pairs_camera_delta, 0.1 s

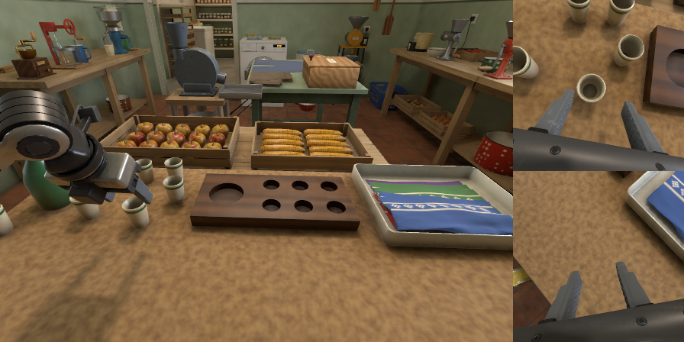R 343 104 270, -35 64 68, 53 -47 71, 46. L -240 46 461, 3 46 89, 100 4 -6, 63. Base. Head 15 33. Camera 1168, 0 -84 -54

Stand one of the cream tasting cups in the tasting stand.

R: position x=+0 y=+1 z=-2 rotation rx=-0.2 ry=+0.3 rz=+0.6 | L: position x=-10 y=+0 z=+1 rotation rx=+0.5 ry=-1.7 rz=-1.1 | base forward=+0 left=+0 turn_left=+0.0
